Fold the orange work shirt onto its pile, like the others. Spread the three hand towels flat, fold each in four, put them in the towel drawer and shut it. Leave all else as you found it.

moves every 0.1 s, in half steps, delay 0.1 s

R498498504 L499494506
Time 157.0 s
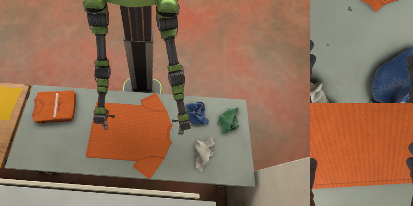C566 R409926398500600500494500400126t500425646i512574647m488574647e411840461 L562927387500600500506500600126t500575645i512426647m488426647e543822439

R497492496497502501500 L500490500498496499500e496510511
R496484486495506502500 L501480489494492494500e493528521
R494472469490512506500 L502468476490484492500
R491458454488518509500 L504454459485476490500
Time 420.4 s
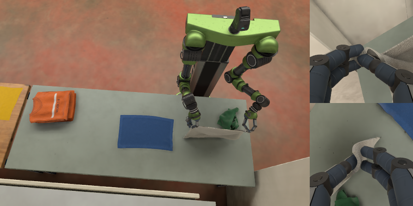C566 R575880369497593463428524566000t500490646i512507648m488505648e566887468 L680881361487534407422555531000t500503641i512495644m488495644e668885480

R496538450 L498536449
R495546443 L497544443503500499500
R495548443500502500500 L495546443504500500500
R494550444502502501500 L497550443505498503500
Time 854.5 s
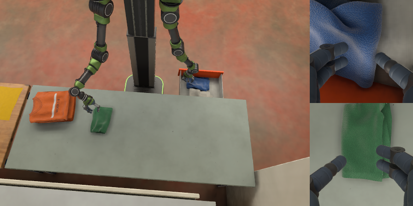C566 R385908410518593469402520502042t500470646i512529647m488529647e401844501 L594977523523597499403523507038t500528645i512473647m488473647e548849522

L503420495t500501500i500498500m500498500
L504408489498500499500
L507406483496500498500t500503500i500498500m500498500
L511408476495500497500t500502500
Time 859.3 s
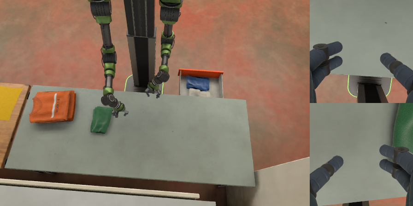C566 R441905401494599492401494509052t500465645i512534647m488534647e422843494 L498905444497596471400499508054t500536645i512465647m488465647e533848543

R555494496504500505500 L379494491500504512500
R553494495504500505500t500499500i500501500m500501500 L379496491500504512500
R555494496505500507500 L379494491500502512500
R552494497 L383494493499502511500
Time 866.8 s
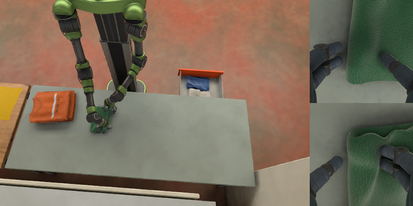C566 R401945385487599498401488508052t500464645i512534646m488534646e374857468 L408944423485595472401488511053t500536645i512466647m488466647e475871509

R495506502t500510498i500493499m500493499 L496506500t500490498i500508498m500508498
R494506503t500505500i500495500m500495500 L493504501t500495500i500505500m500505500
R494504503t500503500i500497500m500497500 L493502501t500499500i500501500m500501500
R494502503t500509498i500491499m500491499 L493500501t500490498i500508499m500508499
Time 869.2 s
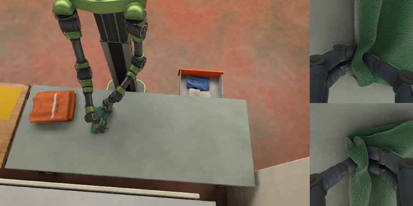C566 R397945385487599497401488508007t500488642i512512645m488513644e373857468 L404946423485595472401488511001t500508642i512491645m488490645e474871507

L499506502
Ri500484493m500484494
hold
Rt500518491
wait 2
R496496503 L497494501499500497500
R495484502 L495482502
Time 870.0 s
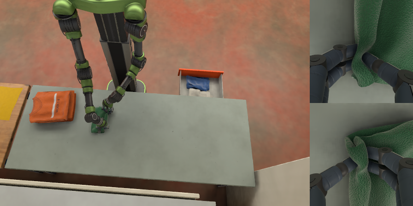C566 R397945385487599497401488508007t500488642i512512645m488512645e373857468 L404946423485595472401488511000t500508642i512491645m488490645e474871507

R494470503499500497500 L492466502499500497500
R494456503500500496500 L489454503499500497500
R494448503500498496500t500519491 L486444504500498496500
R494444503500498496500 L486442504500498496500
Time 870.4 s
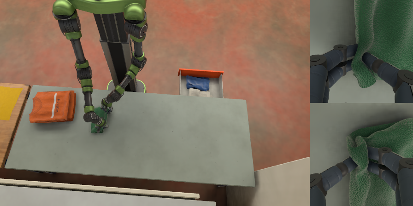C566 R396940385489599498401489508007t500488642i512512645m488512645e371859471 L403940423487595472401490511000t500508642i512491645m488491645e474871507

R489446503 L482442504498498495500
R486446501498500495500 L477446504498500495500
R480450503498500495500 L473448503498500495500
R476452503498500495500 L469452503498498495500
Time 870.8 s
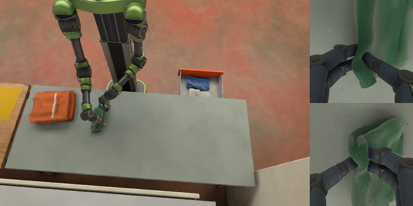C566 R394930386492600497401492508007t500488642i512512645m488512645e370861474 L399930423491595471401493510000t500508642i512491645m488491645e473871507

R473454503498500495500 L466452504497498496500
R473454503497500496500 L463454505497498496500
R477462504497500496500m500484493 L470462504497500496500
R484470505 L477470505
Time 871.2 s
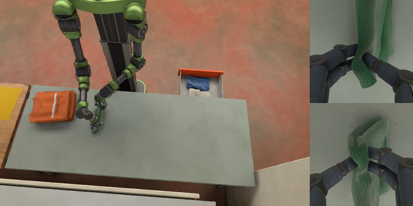C566 R390922386495600496400495508007t500488642i512512645m488512645e368862476 L393922424493595470400496509000t500508642i512491645m488491645e471871504

R491482504499500497500 L486482504499500497500
hold
hold
hold
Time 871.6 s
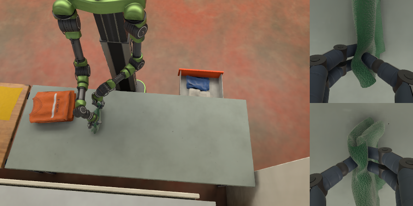C566 R388919386496600495400497508007t500488642i512512645m488512645e367862477 L391919424495595469400498509000t500508642i512491645m488491645e470871503

hold
R502492501 L501494503
R500480500e500480496 L501480503e500482500
R500462500e500462496 L501462503e500464500
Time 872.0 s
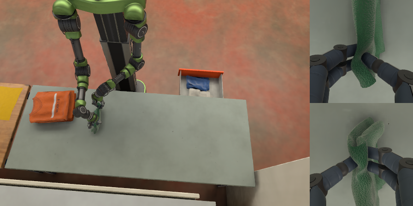C566 R388919386496600495400497508007t500488642i512512645m488512645e367862477 L391919424495595469400498509000t500508642i512491645m488491645e470870503

R499444502e500448496 L502444501e498450499
R501436503e499446497 L501438503e498448499
R501440503e499448497 L501440503e498448499
R501446503e500448496 L501448503e498450499
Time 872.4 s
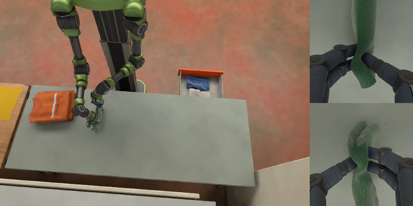C566 R388909386496600495400497508007t500488642i512512645m488512645e367853477 L391909424495595469400497509000t500508642i512491645m488491645e470861503

R501452503e500448496 L500452500e498450499
R502452501e500448496 L500454500e498450499
R502462501e500448496 L499460502e500450500
R501476503e499464497 L501476503e500466500
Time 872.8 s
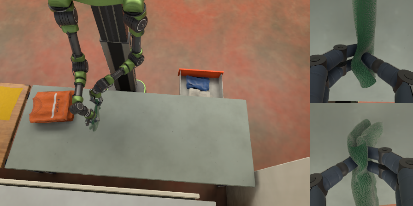C566 R388900386496600495400497508007t500488642i512512645m488512645e367844477 L391901424495595469400498509000t500508642i512491645m488491645e470852503

hold
hold
hold
hold
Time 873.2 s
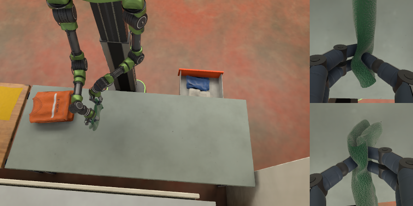C566 R388899386496600495400497508007t500488642i512512645m488512645e367842477 L391899424495595469400498509000t500508642i512491645m488491645e470850503

hold
hold
hold
hold
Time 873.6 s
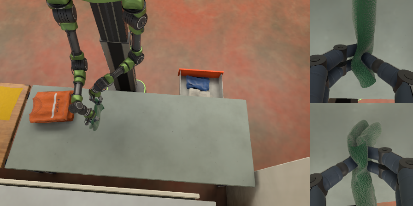C566 R388899386496600495400497508007t500488642i512512645m488512645e367842477 L391899424495595469400498509000t500508642i512491645m488491645e470850503

hold
hold
hold
hold
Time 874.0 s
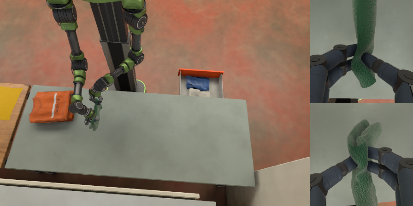C566 R388899386496600495400497508007t500488642i512512645m488512645e367842477 L391899424495595469400498509000t500508642i512491645m488491645e470850503

hold
hold
hold
hold
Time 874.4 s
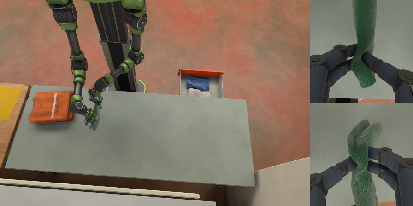C566 R388899386496600495400497508007t500488642i512512645m488512645e367842477 L391899424495595469400498509000t500508642i512491645m488491645e470850503

hold
hold
hold
hold
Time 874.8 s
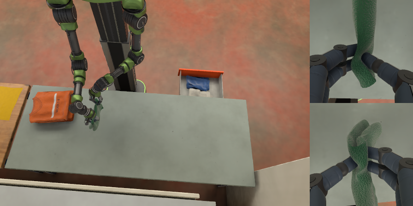C566 R388899386496600495400497508007t500488642i512512645m488512645e367842477 L391899424495595469400498509000t500508642i512491645m488491645e470850503

hold
hold
hold
hold
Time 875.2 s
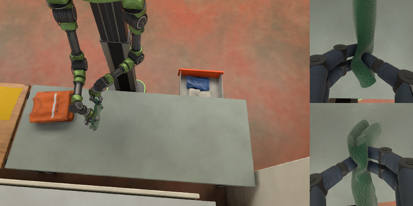C566 R388899386496600495400497508007t500488642i512512645m488512645e367842477 L391899424495595469400498509000t500508642i512491645m488491645e470850503

hold
hold
hold
hold
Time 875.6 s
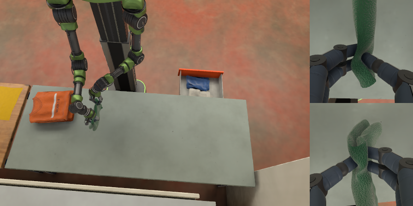C566 R388899386496600495400497508007t500488642i512512645m488512645e367842477 L391899424495595469400498509000t500508642i512491645m488491645e470850503

hold
hold
hold
hold
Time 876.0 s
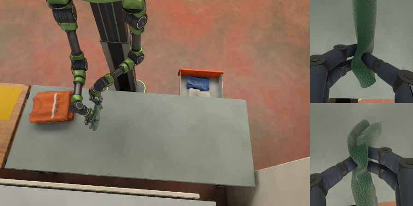C566 R388899386496600495400497508007t500488642i512512645m488512645e367842477 L391899424495595469400498509000t500508642i512491645m488491645e470850503

hold
hold
B496504500
B490510500
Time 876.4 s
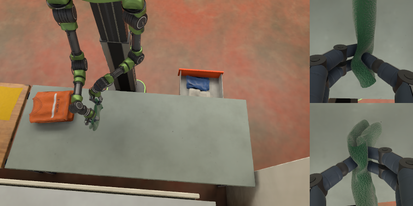C566 R388899386496600495400497508007t500488642i512512645m488512645e367842477 L391899424495595469400498509000t500508642i512491645m488491645e471850504

B483516500
B477522500
L509496509499500502500 B471528500
L506496506 B466533500
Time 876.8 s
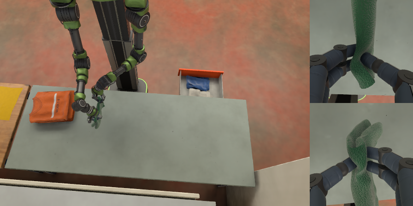C566 R396899394497600495400497508007t500488642i512512645m488512645e377842487 L399899431495595470400498509000t500508642i512491645m488491645e481850513

B462537500
B459541500
B456543500
B453545500
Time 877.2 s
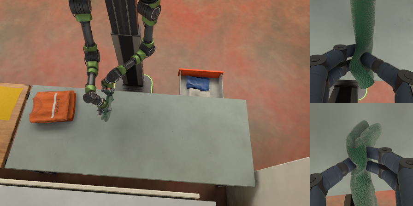C566 R415899410496600495400497508007t500488642i512512645m488512645e396842503 L418899448495595469400497509000t500508642i512491645m488491645e500850529

B451547500
B450549500
B451548500
B452547500
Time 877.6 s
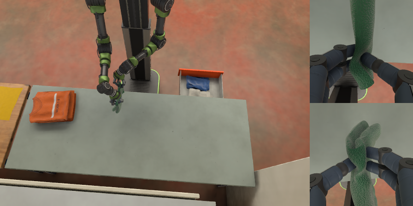C566 R437899430496600495400497508007t500488642i512512645m488512645e419842523 L440899468495595469400497509000t500508642i512491645m488491645e522850549

B454545500
B456543500
B459540500
B463536500
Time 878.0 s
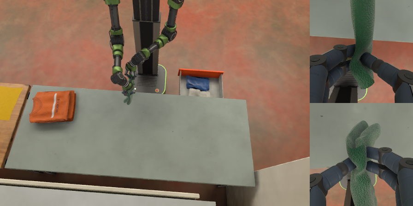C566 R459899449496600495400497508007t500488642i512512645m488512645e440841541 L462899486494595469400497509000t500508642i512491645m488491645e543850567

B468531500
B473526500
B479520500
B485514500
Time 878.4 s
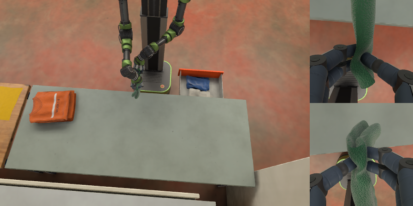C566 R473898461496600495400496508007t500488642i512512645m488512645e452841552 L476898499494595469400497509000t500508642i512491645m488491645e555850579

B491508500
hold
hold
hold
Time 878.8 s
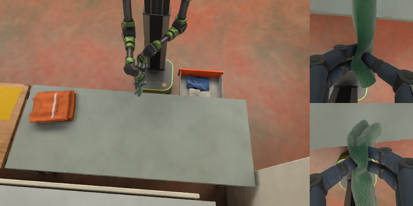C566 R476899464496600495400496508007t500488642i512512645m488512645e454841554 L479899502494595469400497509000t500508642i512491645m488491645e557850581

hold
hold
hold
hold
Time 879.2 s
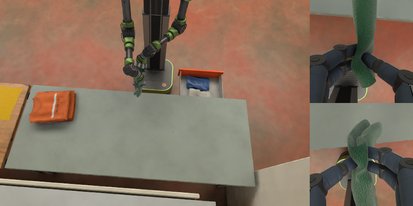C566 R475899464496600495400497508007t500488642i512512645m488512645e454842555 L478899502495595469400497509000t500508642i512491645m488491645e558850581

hold
hold
hold
hold
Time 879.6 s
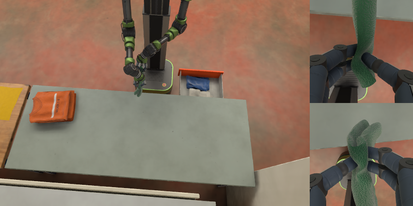C566 R476899464496600495400497508007t500488642i512512645m488512645e454842555 L479899502495595469400497509000t500508642i512491645m488491645e558850581

hold
hold
hold
hold
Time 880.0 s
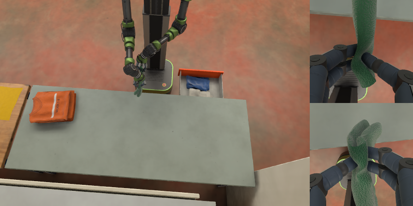C566 R476899464496600495400497508007t500488642i512512645m488512645e454842555 L479899502495595469400497509000t500508642i512491645m488491645e558850581

hold
B500502500
B498507500
B496515500
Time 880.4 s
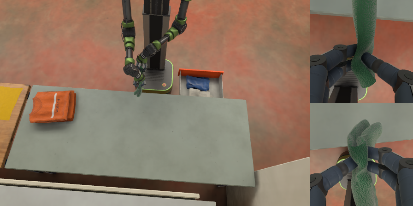C566 R476899464497600495400497508007t500488642i512512645m488512645e456842555 L479899502495595469400497509000t500508642i512491645m488491645e559850581

B494524500
B493531500
B491538499
B489545499
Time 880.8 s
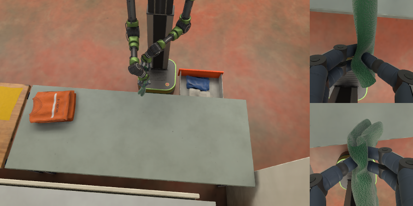C566 R490899467496600495400497508007t500488642i512512645m488512645e469842557 L493899504495595469400497509000t500508642i512491645m488491645e572850584

B487551500
R501498503 B487555500
B486559499
B485562499
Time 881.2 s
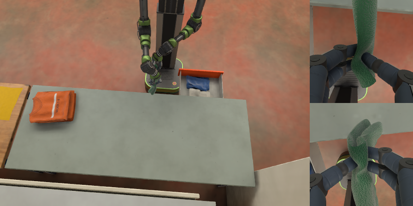C566 R514899471496600495400497508007t500488642i512512645m488512645e493842561 L517899508495595469400497509000t500508642i512491645m488491645e596850587

B484565499
B484567499
B484567499
B484566500
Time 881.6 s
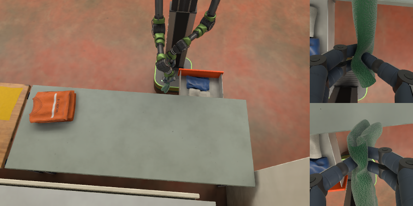C566 R543899476496600495400497508007t500488642i512512645m488512645e523842566 L547899513494595469400497510000t500508642i512491645m488491645e626850592

B484565500
B485563499
B486559499
B487554500
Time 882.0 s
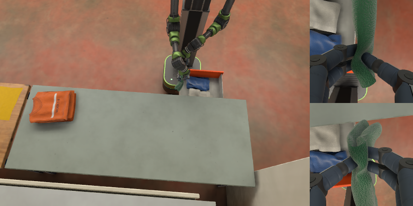C566 R572899480496600495400496509007t500488642i512512645m488512645e551842571 L575899518494595469401497510000t500508642i512491645m488491645e654850596

B488549500
B489544499
B491538499
B493531500
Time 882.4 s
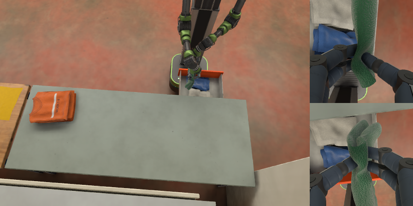C566 R592899483496600495400496509007t500488642i512512645m488512645e571842574 L595899521494595469401497510000t500508642i512491645m488491645e674850599

B494523500
B496515500
B498507500
hold
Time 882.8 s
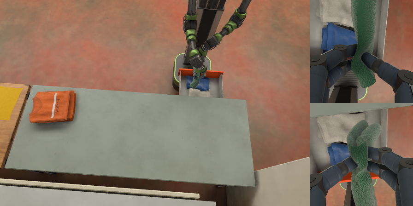C566 R599899485496600495400496509007t500488642i512512645m488512645e578842575 L603899522494595469401497510000t500508642i512491645m488491645e682850600

hold
hold
hold
hold
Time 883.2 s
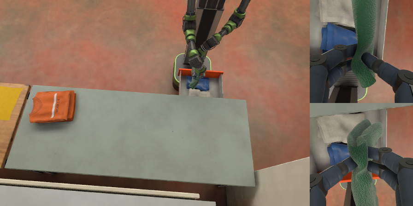C566 R598899484496600495400497509007t500488642i512512645m488512645e578842575 L601899522494595470401497510000t500508642i512491645m488491645e682850601

hold
hold
hold
hold
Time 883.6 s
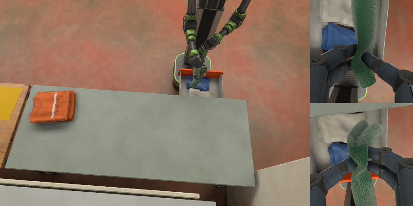C566 R599899485496600495400497509007t500488642i512512645m488512645e578842575 L602899522494595469401497510000t500508642i512491645m488491645e682850601

R499500502 L499502502
R499510502e499510497 L501510503e498510499
R501522503e499524497 L501522503e498526499
R501538503e499540497 L501538503e498540499
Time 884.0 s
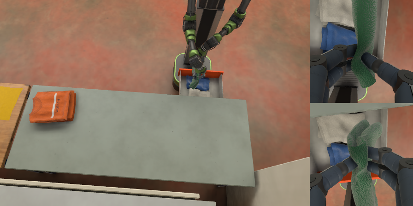C566 R598901485496600495400497509007t500488642i512512645m488512645e578843575 L602901522494595469401497510000t500508642i512491645m488491645e682852601

R502552501e499546497 L502552501e498548499
R502560501e499548497 L500560500e498550499
R502556501e499548497 L502558501e498550499
R501550503e501548498 L501552503e498550499
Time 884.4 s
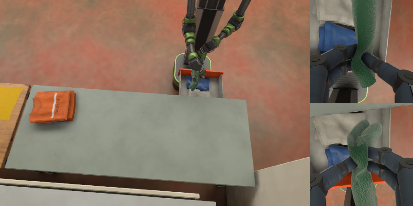C566 R599911484496600495400497509007t500488642i512512645m488512645e578852575 L602911522494595470401497510000t500508642i512491645m488491645e682860601

R501548503e499548497 L501548503e498550499
R501548503e499548497 L501546503e498550499
R501548503e499548497 L501546503e498550499
R499546502e499548497 L501546503e498550499
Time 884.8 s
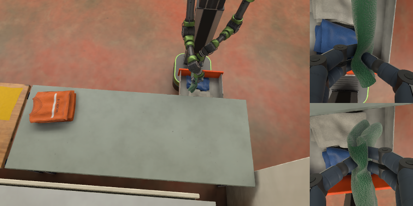C566 R599920485496600495400497509007t500488642i512512645m488512645e578861575 L602920522494595469401497510000t500508642i512491645m488491645e682869601

R499544502e499548497 L501546503e498550499
R500546500e499548497 L499548502e498550499
R502548501e499548497 L499548502e498550499
R502548501e499548497 L502548501e498550499
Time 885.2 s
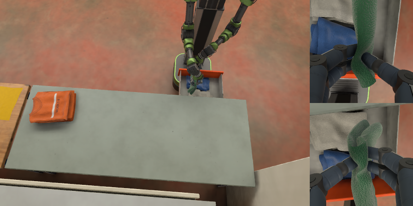C566 R598929484496600495400497509007t500488642i512512645m488512645e578870575 L602929522494595469401497510000t500508642i512491645m488491645e682878601

R501544503e501548498 L502544501e498550499
R501534503e501548498 L501534503e498550499
R501520503e501534498 L501520503e498534499
hold
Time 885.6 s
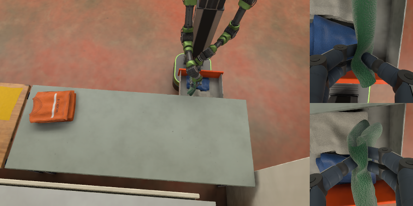C566 R599935485496600495400497509007t500488642i512512645m488512645e578878575 L602935522494595469401497510000t500508642i512491645m488491645e682886601

hold
hold
hold
hold
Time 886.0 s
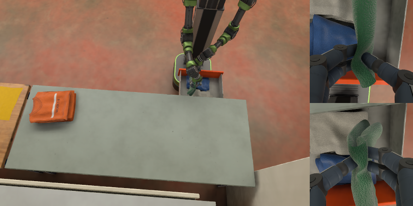C566 R599936485496600495400497509007t500488642i512512645m488512645e578879575 L602935522494595469401497510000t500508642i512491645m488491645e682887601

hold
hold
L499500502
R499508502e499508497 L499508502e498510499
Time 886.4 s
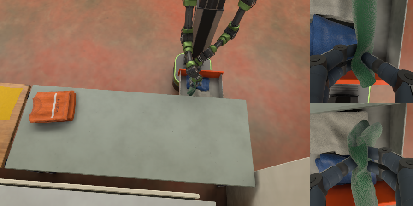C566 R599936485496600495400497509007t500488642i512512645m488512645e578878575 L602936522494595469401497510000t500508642i512491645m488491645e682887601

R499522502e499522497 L499522502e498524499
R501536503e499538497 L501536503e498538499
R502538501e501540498 L502540501e498542499
R502530501e501532498 L502530501e498532499
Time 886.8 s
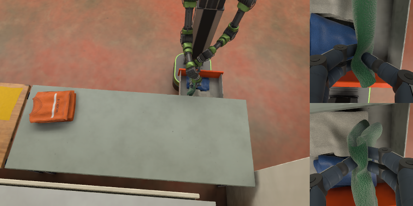C566 R599941485496600495400497509007t500488642i512512645m488512645e578884575 L602941522494595470401497510000t500508642i512491645m488491645e682892601

hold
hold
hold
hold
